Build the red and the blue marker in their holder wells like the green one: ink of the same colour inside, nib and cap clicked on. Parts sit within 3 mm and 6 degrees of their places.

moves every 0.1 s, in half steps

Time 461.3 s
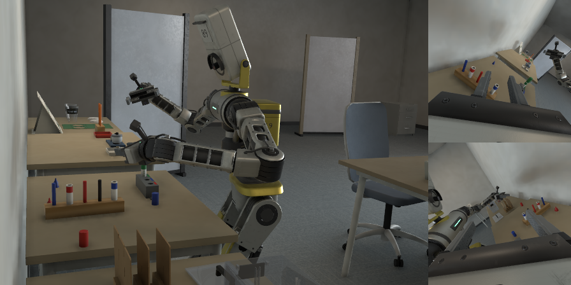C510 R428544741511507401406532492110e481578814 L430574613433515573568472568037e539571573

L426558491487498495500e426534507
L421556504483500494500
L417554519476500490500
L420546533470500487500
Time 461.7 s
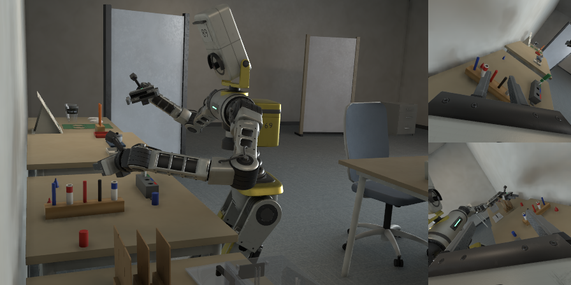C510 R428544741511507401406532492110e481578814 L413587613434528570567478571037e521578575

L427534540468502486500
L434528544468502486500
L438524545467502484500
L440522545467504484500
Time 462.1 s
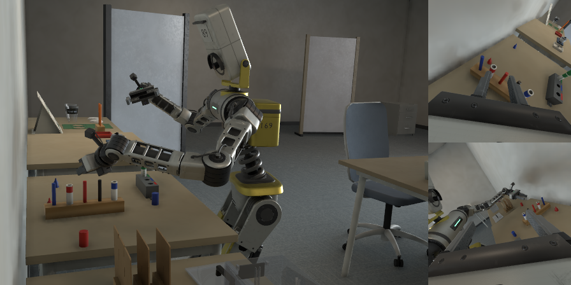C510 R428544741511507401406532492110e481578814 L398594623440551561566489574037e502577580

L440522545469506484500
L442526544471506485500
L450528539473504485500
L463528528478504489500
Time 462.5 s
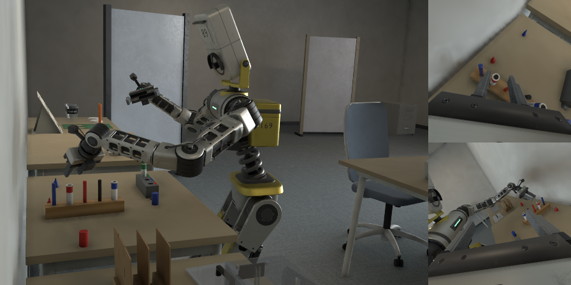C510 R428544741511507401406532492110e481578814 L386599632450570550569498572037e483573589

L480526516489502495500
L492522506496500499500
L498514501
hold
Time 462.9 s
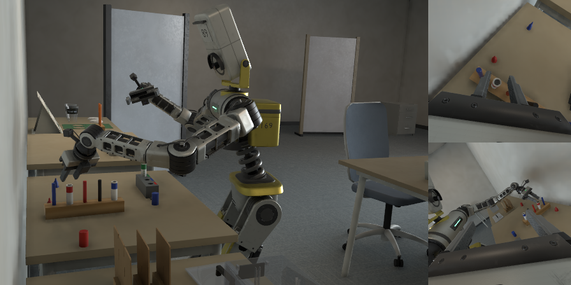C510 R428544741511507401406532492110e481578814 L383604634452574546569500572037e479573593

L500502500500500500500
hold
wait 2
L500510500
L500524498
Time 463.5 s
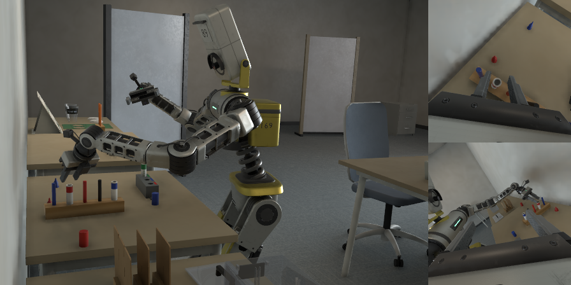C510 R428544741511507401406532492110e481578814 L383605634452574546569500572037e479573593

L500532498
L500532498
L500526498
L500520500
